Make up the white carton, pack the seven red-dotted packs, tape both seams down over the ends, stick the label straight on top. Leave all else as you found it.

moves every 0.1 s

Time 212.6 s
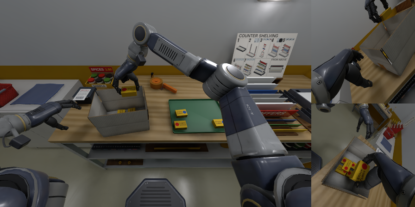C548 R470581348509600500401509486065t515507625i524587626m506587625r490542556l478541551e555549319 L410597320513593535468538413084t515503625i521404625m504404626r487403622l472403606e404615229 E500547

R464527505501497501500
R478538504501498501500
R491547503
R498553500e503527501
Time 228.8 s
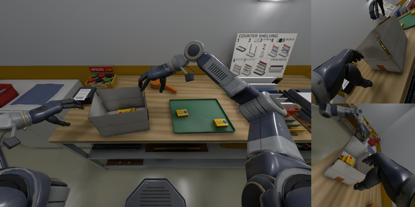C548 R503582351472595511404473490080t515501625i520595627m504596625r487596622l472596607e595569309 L407602327528588538442547434084t515503625i521404625m504404626r487403622l472403606e402615236 E500547

R549514506500502513500t500499499i501504498e529539472 L494511512507521499500
R534530504500502513500e518545472 L495512510506521499500
R518544502499502513500e508550472 L495513509506520499500
R508553500499503513500i500504498e498553471 L495513508506519499500
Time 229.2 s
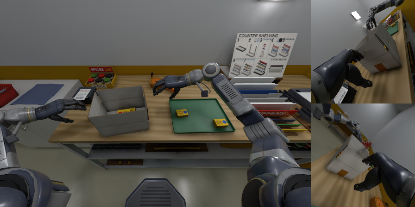C548 R515597353453587512412453493083t515498624i521595627m504596625r487596622l472596607e604588296 L404608332542584535426554461084t515503625i521404625m504404626r487403622l472403606e396610245 E500547

R502551499500502512500i500504498e493547473 L496511507505517499500
R501538499500501509500t500506501i500506499m500499500 L497508505504513500500
R501523499500501505500t501517501i500501500m500496500 L499505502503507500500
R501509498t500499500i500503498m500501500
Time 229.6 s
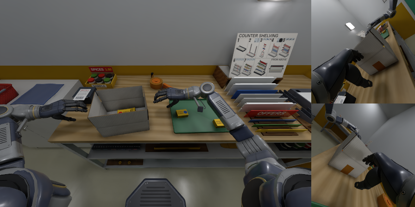C548 R515611353443581513418443495073t516508625i521598627m504594625r487596622l472596607e601604286 L404611333549581532421557476084t515503625i521404625m504404626r487403622l472403606e394606253 E500547

Ri500500499m500502500
Ri500502499m500502500
hold
Ri500504498
Ri500504498
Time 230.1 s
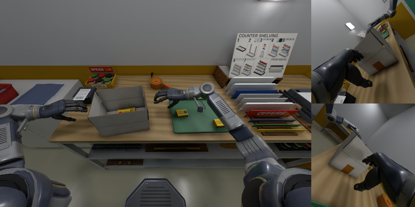C548 R515611353443581513418443495082t515498624i521595627m504596625r487596622l472596607e601605286 L404611334548581532421556476084t515503625i521404625m504404626r487403622l472403606e394607253 E500547

Ri500504498 L502500499
Rt500505501i500506499m500499500
Rt501514501i500502500m500496500
Rt501522501i500496501m500494500
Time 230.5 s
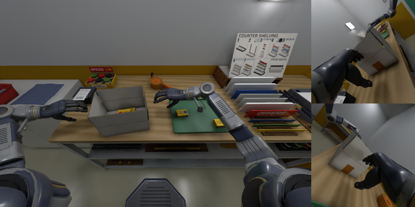C548 R515611353443581513418443495073t515507625i521598627m504593625r487596622l472596607e601605286 L404611334548581532421556476084t515503625i521404625m504404626r487403622l472403606e394607253 E500547

Ri500493502
R499499499t499487499i500503498m500504500 L502499500
R491495497500501499500t499480499 L511495501500501501500
R482491495500501498500i500503498 L520491502499501502500
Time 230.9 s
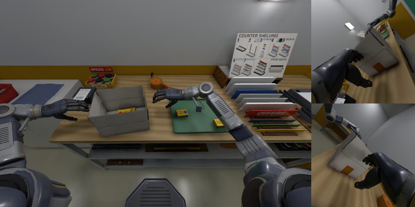C548 R512610352444582513417444496080t515501625i521597626m504595626r487596622l472596607e601604287 L407610334548582531420555476084t515503625i521404625m504404626r487403622l472403606e394607253 E500547

R479490494500500498500 L523490503499500502500
R480490494500500498500e498491511 L523490503499499502500
R483492495 L519491502
R489494496500501499500 L513494501500500501500
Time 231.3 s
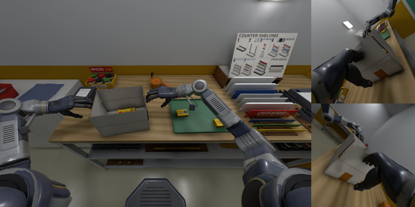C548 R504606351447584513415447496083t515498625i521595626m504596625r487596622l472596607e600601291 L415606336545584531419553475082t515503625i521408626m504404626r487403622l472403606e396609253 E500547

R495497497 L507496500
R499498498 L504498499i500494500
Ri501504499 Li500493499
Ri501505499 Li501491499
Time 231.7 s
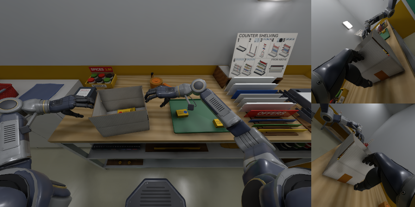C548 R503606350447584513415447497081t515498625i521593626m504596625r487596622l472596607e599600292 L416606336545584531419553475081t515503625i520409626m504404626r487403622l472403606e396609253 E500547

R499500498500500499500 L504499499500500501500
R488503496500501492500i501506499 L514502501497499507500i501490498e498497499
R477506494500502485500i501506499 L526506502494498514500i501490498e496495500
R475512493500502482500i501505499 L528511502493498517500i501490498
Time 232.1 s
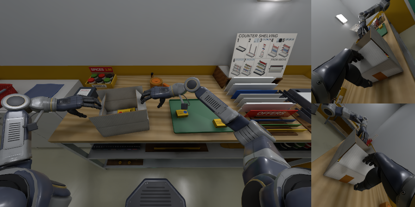C548 R497608349460591514408460499083t515498625i521596625m504596625r487596622l472596607e598595297 L422608337532591526413539470083t515503625i520406626m504404626r487403622l472403606e395608253 E500547

R478518494499502481500i501504499 L523517502493498518500
R485523496499502480500 L517522502493498518500i502492498
R492527497500502481500e486475519 L510526500494498517500
R503531499500503482500 L499530498494498516500i501500500
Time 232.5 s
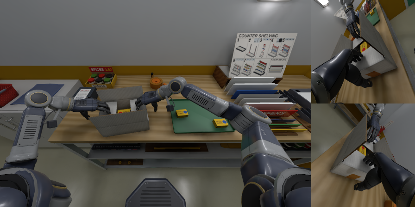C548 R492618348487598514401486502085t515498625i522599624m504596625r487596622l472596607e593584306 L427618337507598518407513465087t515503625i522397624m504404625r487403622l472403606e394607255 E500547

R512533501499503484500i500498501 L490532497494498515500i499505501
R514527502499502488500i499497501 L487526497495499511500i499506502
R513518502500501491500m501497501 L488517497497499507500i499505501e497497497
R509510501m500496501 L492509498498499504500m500503501r500501500
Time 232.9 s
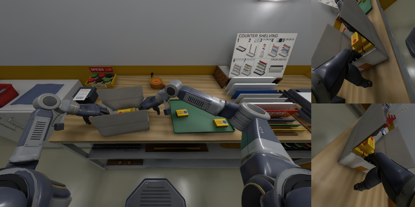C548 R497627348501599514400501504085t515498625i521597625m504598625r487599621l473597606e591581308 L422627336494599513407499463085t515503625i521403625m504402625r487402622l472403606e394606253 E500547

R506505500i500499500 Li500502500
Rm500496500r500496501 Lm500504500r500502500
Rr501496501 Lr500502500
Lr500502500
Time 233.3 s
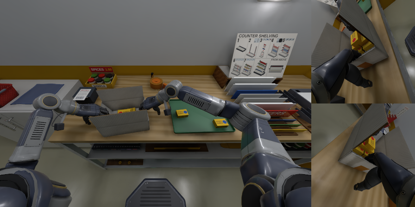C548 R497627348501599514400501504083t515498625i521596625m504597625r487598621l472597606e592581308 L422627336494599512407499463084t515503625i521404625m504403625r488403621l472403606e394606253 E500547

Rm500496500r501496501 Lr500502500
Lm500503500r500502500
Rr500496500
Rr500496500
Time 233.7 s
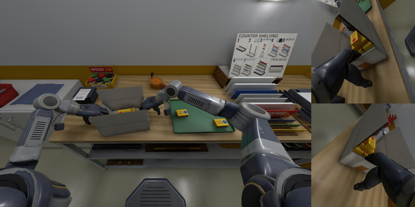C548 R497627348502599514400501504083t515498625i521596625m504596625r488597621l472597606e592581308 L422627336494599512407498463084t515503625i521404625m504404625r488403621l472403606e394606253 E500547

Lm500503500
Rm501497500 Lr500502501
Lm499504500
hold
Rr500496501
Rl499499500 Lm500503501
Lr500502500
Rm500498501r500496500
hold
Lr500502500
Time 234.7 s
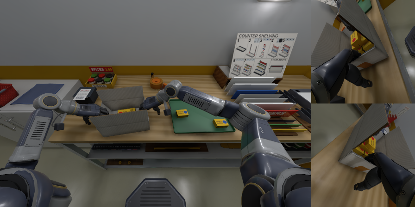C548 R497627348502599514400501503083t515498625i521596625m504595626r487596621l472596606e592581308 L422627336493599512407498463083t515503625i521404625m504404626r487404621l472403606e394606253 E500547

hold
Rm499499500
R505501500l499501500 L499498499
R503491500 L502488499
R500478500m500500499e497485506 L505475500
R495461499e494477509 L507461500m501503500
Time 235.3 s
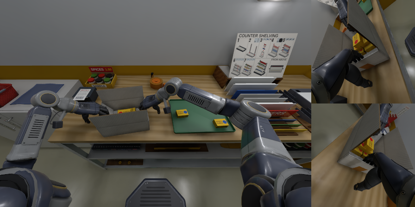C548 R497622348502599514400502504083t515498625i521596625m504596626r487596621l472596607e591578309 L423622336493599512407498463084t515503625i521404625m504404626r488405622l472403606e392603255 E500547

R493451498r501498501l500501500e491474510 L508452500r500499500
R492447498r500501500l501501500e491472509 L509448500m500501499
R492447497m500501500r500503500e490472508 L510447501m500498500
R492451493500499501500e491474506 L510450505500501499500
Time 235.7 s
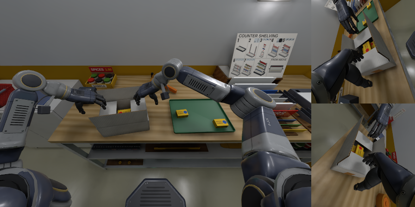C548 R493600347503599514400502504083t515498625i521596625m504595625r488595622l473596606e587566313 L427600336493599512407498462082t515503625i521404625m504406625r487404622l472403606e387591264 E500547

R492458487502498502500e494478504 L511456510500501497500m500498500
R491470476504496503500e500487501 L513465520499502495500
R489481465505494504500e503495499 L514473530499504492500e503487520
R487491457507492506500e506501497 L516481539499506489500e514485537
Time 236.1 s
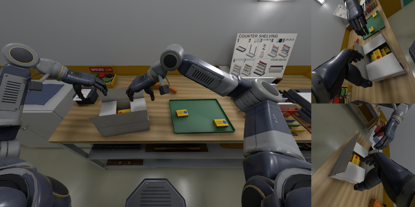C548 R488586338497598519400498498083t515498625i521596625m504596625r488596622l473595607e587559313 L432584345502599511406505466083t515503625i521404625m504404625r487404622l472403606e387580276 E500547

R486498451508491507500e507506497 L517486546499506488500e521488543
R487500448509491507500e505507498 L518488548499506488500e525485543
R487500449508491507500e502505499 L517489546499506488500e527483539
R489500458506492506500e499502501 L514491536500505490500
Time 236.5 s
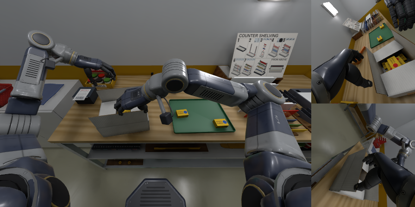C548 R481585316484594531402488483083t515498625i521596625m504596625r488596622l473595607e589560312 L440578366521597507406523475083t515503625i521404625m504404625r487404622l472403606e397573294 E500547

R493500470505494504500 L509493525500503493500
R497500484503497503500 L504496513
R499500494 L502499503
L501500499501500500500
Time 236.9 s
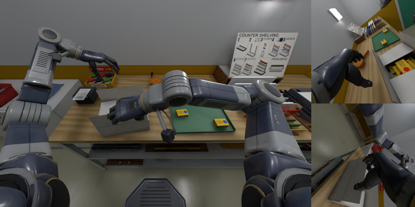C548 R478584308478591534404485478083t515498625i521596625m504596625r488596622l473595607e588560313 L443575374528596506407528478083t515503625i521404625m504404625r487404622l472403606e403569300 E500547

hold
hold
R496521500 L504514498
R491542501 L507530497
